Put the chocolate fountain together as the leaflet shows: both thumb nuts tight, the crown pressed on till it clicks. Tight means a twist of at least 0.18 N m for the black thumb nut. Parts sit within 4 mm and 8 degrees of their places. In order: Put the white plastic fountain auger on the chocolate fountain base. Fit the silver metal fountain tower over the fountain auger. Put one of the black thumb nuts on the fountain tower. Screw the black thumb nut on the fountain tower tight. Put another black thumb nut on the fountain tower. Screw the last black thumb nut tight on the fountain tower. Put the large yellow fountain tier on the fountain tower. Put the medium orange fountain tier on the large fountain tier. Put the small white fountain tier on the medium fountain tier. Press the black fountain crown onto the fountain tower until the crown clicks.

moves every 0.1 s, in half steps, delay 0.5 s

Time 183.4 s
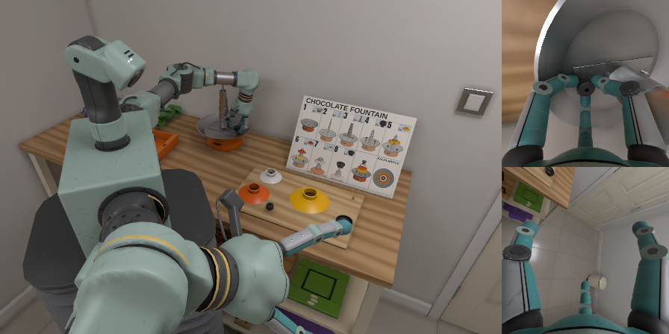C536 R518593319569557544569464438142t500418647i571541647m429541647e443607255 L486681573477597511404478485024t500520647i518489646m484491645e437611538

L499498498520420491500i502500501m498498501
Lm498498501
hold
L497498499500498500500
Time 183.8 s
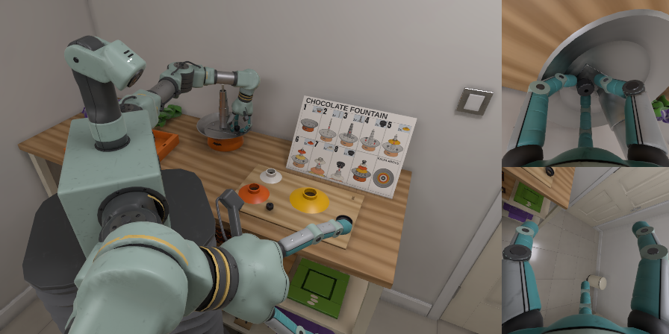C536 R518593319569557544569464438142t500418647i571541647m429541647e443607255 L486681573476597510439493421030t500524647i519487646m481490645e437610538

hold
Lt500496500i498502501m502501501
L497498499498508501500t500495500i497502501m503502501
L497498499494520501500t500495500i496502500m504502500e504496498
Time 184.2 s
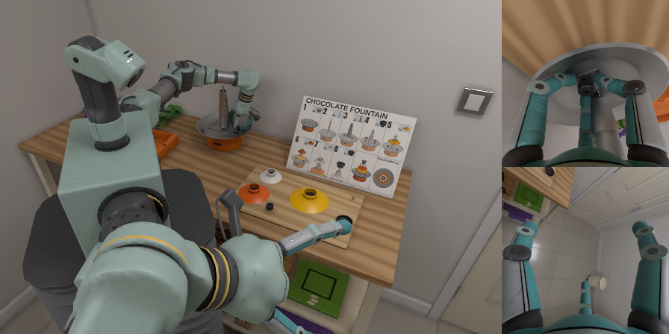C536 R518593319569557544569464438142t500418647i571541647m429541647e443607255 L486681572476597511469503405032t500525647i521488646m480488646e438609538

Re511504499 L496498500485558506500t500495500i495503500m505503500
L496498500476596511500t500497498i496503498m504502498
L497500499471624514500t500492496i490507495m510506495
L497498499469632515500t500486493i484511490m516509490
L497498499468628513500t500485493i482512489m517509490
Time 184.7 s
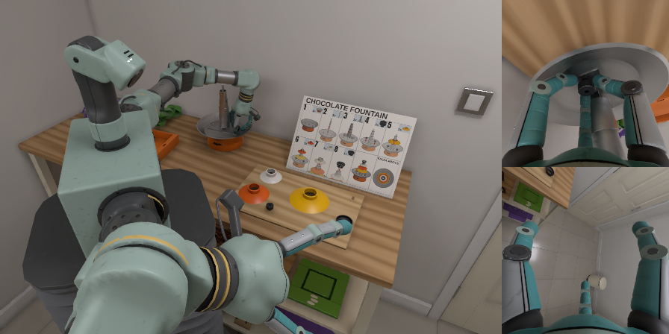C536 R518593319569557544569464438142t500418647i571541647m429541647e443607255 L487681572476597510466502406026t500521647i518489647m482489647e438609538

L497496499471616514500t500484492i481513488m519510489
L497496499480580509500t500483491i481515487
hold
hold
